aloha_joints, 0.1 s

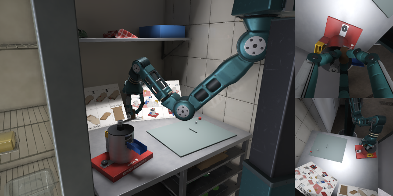R joints -51 35 103 -18 -101 -159, 409 362 253, -1 2 -100, -93 -36 1, 15, tips 0 -15 152, 13 8 152, -15 8 152. Torso joints 759. Base. Camera -501 546 601, 92 -26 -29, -27 -96 -1
[-0.897, 0.611, 1.795, -0.320, -1.768, -2.773, 0.10, 0.000, -0.015, 0.152, 0.013, 0.008, 0.152, -0.015, 0.008, 0.152, 0.759, 0.000, 0.000, 0.000]

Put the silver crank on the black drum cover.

[-0.893, 0.607, 1.788, -0.310, -1.754, -2.786, 0.11, -0.001, 0.010, 0.137, -0.016, -0.009, 0.129, 0.016, -0.013, 0.127, 0.759, 0.000, 0.000, 0.000]
